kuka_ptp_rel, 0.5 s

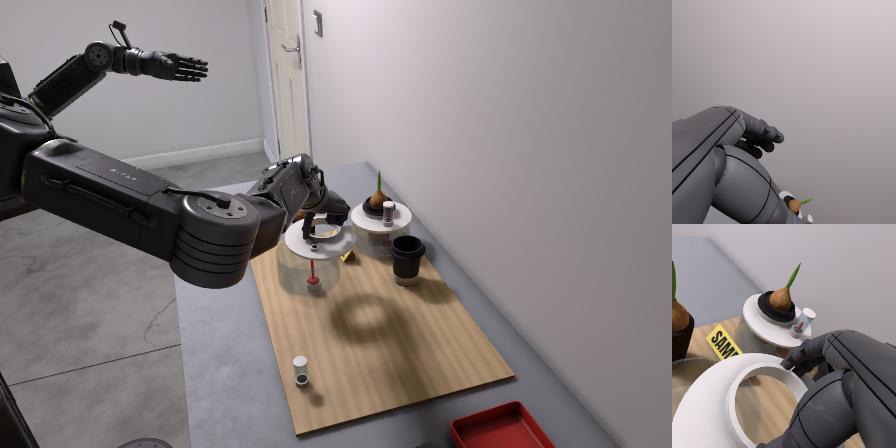R joints 57 59 -76 101 50 -45 55, 557 -233 172, -1 24 -97, 100 2 0, 71, tips 13 -1 104, 19 82 105, 5 83 105, -8 36 48, -19 35 43. L joints 11 49 2 119 79 -43 83, 528 218 418, 27 -96 -3, -93 -27 27, 81, tips 13 10 103, 18 -89 104, 3 -89 105, -11 -90 102, -24 -88 86. Torso joints 896. Base. Camera 22 -961 746, 52 67 -53, 77 -63 -4

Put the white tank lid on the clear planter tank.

R: PTP_REL {A1 2.94, A2 -7.38, A3 -2.43, A4 -7.38, A5 17.68, A6 3.32, A7 -28.25}
R: GRIP(55.2)
R: SET_thumb({thumb_x 0.3, thumb_y 4.2, thumb_z -0.4})
R: SET_index({index_x -0.3, index_y -2.1, index_z 0.0})
R: SET_middle({middle_x 0.8, middle_y -2.2, middle_z 0.0})
L: PTP_REL {A1 -0.05, A2 0.01, A3 0.04, A4 0.09, A5 -0.05, A6 0.00, A7 0.07}
